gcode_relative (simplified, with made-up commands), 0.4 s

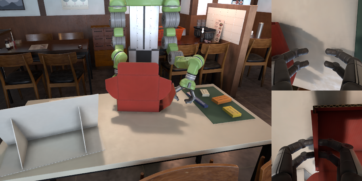R 564 -147 51, 18 -2 -98, 2 100 -2, 5, tips 19 -11 129, 18 10 129, -18 9 129, -18 -12 129. L 568 238 31, 16 -28 -95, 7 96 -27, 40, tips 19 28 131, 18 -28 130, -18 -28 131, -18 28 131. Base. Camera 1633 6 622, -90 -4 -44, -4 100 -1

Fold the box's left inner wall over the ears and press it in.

T1 G91 G1 X-0.8 Y3.2 Z-2.2 A0.2 B0.1 C-0.1 S0.0
T2 G91 G1 X-0.1 Y-0.4 Z0.2 A0.0 B0.0 C0.0 S39.7
